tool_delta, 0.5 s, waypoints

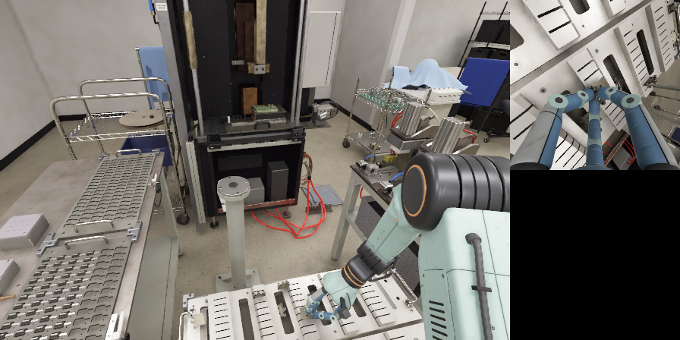R 169 715 371, -54 83 -10, -57 -27 78, 6, tips 0 -10 147, 12 6 148, -9 4 147. Base. Camera 1550, 0 54 84, 100 0 0

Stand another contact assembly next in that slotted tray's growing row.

R506503489500500500494t500504498i492495495m507498497 B499500500
